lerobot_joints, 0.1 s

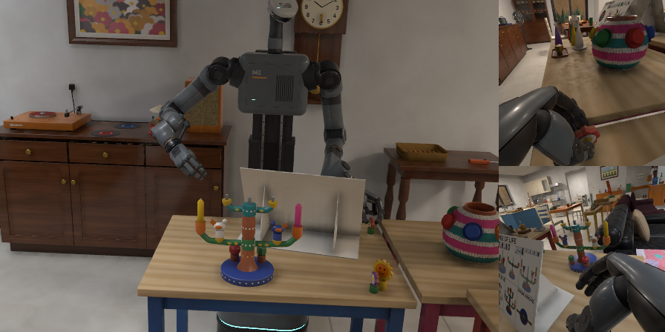R joints -14 48 0 121 83 -51 16, 464 -229 213, -10 72 -69, 99 15 1, 39, tips 17 19 124, 26 75 125, 6 75 125, -13 40 67. L joints -23 13 -13 101 -41 -67 134, 416 398 50, 53 8 -85, 15 -99 0, 22, tips 17 -29 123, 25 -67 124, 6 -67 124, -13 -40 66. Torso joints 737. Base. Camera 2232 73 754, -96 -7 -28, -8 100 3
{"right_j1.pos": -14.5, "right_j2.pos": 48.3, "right_j3.pos": -0.4, "right_j4.pos": 121.3, "right_j5.pos": 83.1, "right_j6.pos": -51.1, "right_j7.pos": 15.8, "right_grip.pos": 41, "right_thumb_x.pos": 16.7, "right_thumb_y.pos": 19.2, "right_thumb_z.pos": 123.9, "right_index_x.pos": 26.1, "right_index_y.pos": 74.7, "right_index_z.pos": 124.7, "right_middle_x.pos": 5.6, "right_middle_y.pos": 74.9, "right_middle_z.pos": 124.7, "right_ring_x.pos": -13.1, "right_ring_y.pos": 40.3, "right_ring_z.pos": 67.0, "left_j1.pos": -22.7, "left_j2.pos": 13.5, "left_j3.pos": -12.6, "left_j4.pos": 100.7, "left_j5.pos": -40.6, "left_j6.pos": -67.2, "left_j7.pos": 134.3, "left_grip.pos": 23, "left_thumb_x.pos": 17.3, "left_thumb_y.pos": -28.8, "left_thumb_z.pos": 122.9, "left_index_x.pos": 25.3, "left_index_y.pos": -67.0, "left_index_z.pos": 124.2, "left_middle_x.pos": 5.6, "left_middle_y.pos": -67.4, "left_middle_z.pos": 124.4, "left_ring_x.pos": -13.1, "left_ring_y.pos": -40.4, "left_ring_z.pos": 66.3, "t1.pos": 737.2, "forward.pos": 0.0, "left.pos": 0.0, "turn_left.pos": 0.0}

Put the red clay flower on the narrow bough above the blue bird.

{"right_j1.pos": -14.4, "right_j2.pos": 48.3, "right_j3.pos": -0.4, "right_j4.pos": 121.3, "right_j5.pos": 83.1, "right_j6.pos": -51.1, "right_j7.pos": 15.8, "right_grip.pos": 41, "right_thumb_x.pos": 16.8, "right_thumb_y.pos": 19.6, "right_thumb_z.pos": 123.9, "right_index_x.pos": 25.9, "right_index_y.pos": 74.6, "right_index_z.pos": 124.7, "right_middle_x.pos": 5.6, "right_middle_y.pos": 74.0, "right_middle_z.pos": 124.7, "right_ring_x.pos": -12.9, "right_ring_y.pos": 40.2, "right_ring_z.pos": 67.7, "left_j1.pos": -22.8, "left_j2.pos": 13.5, "left_j3.pos": -12.6, "left_j4.pos": 100.8, "left_j5.pos": -40.5, "left_j6.pos": -67.2, "left_j7.pos": 134.2, "left_grip.pos": 26, "left_thumb_x.pos": 16.3, "left_thumb_y.pos": -25.3, "left_thumb_z.pos": 123.7, "left_index_x.pos": 25.5, "left_index_y.pos": -67.1, "left_index_z.pos": 124.7, "left_middle_x.pos": 5.6, "left_middle_y.pos": -68.4, "left_middle_z.pos": 124.8, "left_ring_x.pos": -13.2, "left_ring_y.pos": -40.4, "left_ring_z.pos": 66.6, "t1.pos": 737.2, "forward.pos": 0.0, "left.pos": 0.0, "turn_left.pos": 0.0}
